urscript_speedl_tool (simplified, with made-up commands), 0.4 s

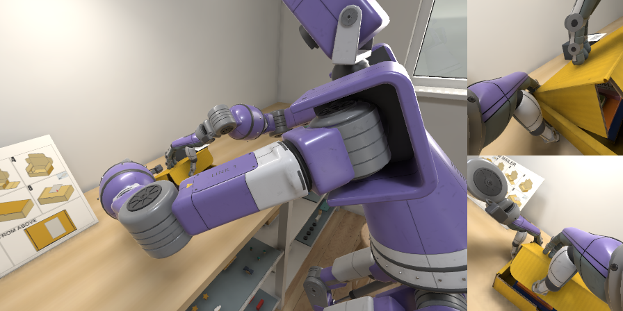R -191 392 690, -24 97 -5, -91 -21 35, 62, tips 15 7 125, 21 84 126, 4 84 126, -13 85 122. L -301 481 682, 16 95 26, 50 15 -85, 79, tips 15 0 125, 21 -94 125, 4 -93 126, -13 -94 122. Base. Camera 516, -2 45 89, 100 4 0

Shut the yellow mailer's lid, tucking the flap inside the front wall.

right: speedl(in_tool([-0.008, -0.007, 0.060, -0.27, -0.04, -0.05]), a=5)
right: rq_move(132)
right: set_thumb([-0.002, 0.014, -0.004])
right: set_index([0.000, -0.006, -0.001])
right: set_middle([0.000, -0.004, -0.002])
right: set_ring([0.000, -0.012, 0.000])
left: speedl(in_tool([0.001, 0.000, 0.000, 0.00, 0.00, 0.01]), a=5)
left: rq_move(47)
left: set_thumb([0.000, 0.000, 0.000])
left: set_index([0.000, 0.000, 0.000])
left: set_middle([0.000, 0.000, 0.000])
left: set_ring([0.000, 0.000, 0.000])
set_base([0.000, 0.000, 0.000])
